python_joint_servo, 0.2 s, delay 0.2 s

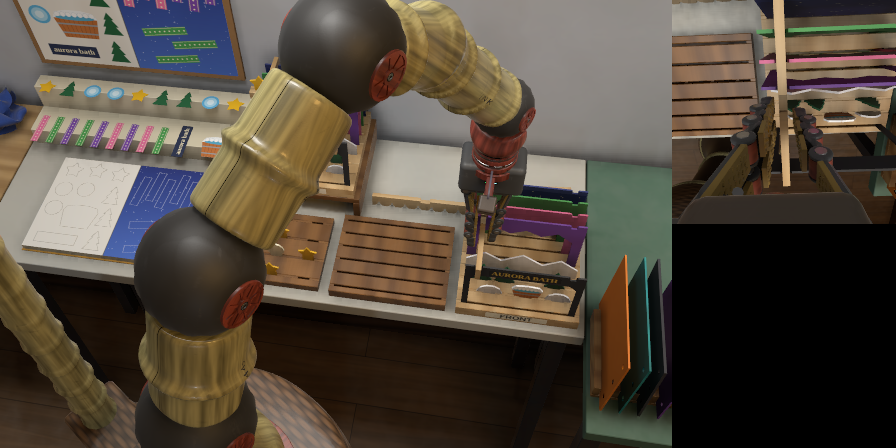R joints -2 16 32 93 0 39 -32, 584 23 141, 0 0 -100, 55 -83 0, 18. Torso joints 254. Base. Camera -62 -368 1172, 39 45 -81, 70 -71 -6
arm.servo_j([-0.037, 0.283, 0.563, 1.617, 0.008, 0.676, -0.557])
arm.gripper.move(0.018)
torso.move(0.254)
base.move(0.000, 0.000, 0.000)

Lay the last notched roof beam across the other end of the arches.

arm.servo_j([-0.041, 0.248, 0.546, 1.628, 0.007, 0.710, -0.540])
